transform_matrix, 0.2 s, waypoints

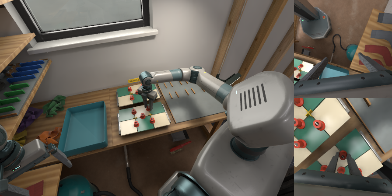R 606 -115 69, 0 0 -100, -97 -24 0, 35. L 435 479 315, 0 0 -100, 0 100 0, 128. Base. Camera 88 289 817, 56 -43 -70, -65 -75 -6
right matrix: 0.243 -0.970 0.000 0.606 -0.970 -0.243 -0.004 -0.115 0.004 0.001 -1.000 0.069; gripper: 0.035
left matrix: -1.000 0.003 -0.003 0.435 0.003 1.000 0.000 0.479 0.003 0.000 -1.000 0.315; gripper: 0.128
base: 0.000 0.000 0.000

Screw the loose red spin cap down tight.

right matrix: 0.742 -0.671 0.002 0.605 -0.671 -0.742 -0.005 -0.114 0.004 0.002 -1.000 0.070
left matrix: -1.000 -0.001 -0.001 0.435 -0.001 1.000 -0.001 0.479 0.001 -0.001 -1.000 0.315
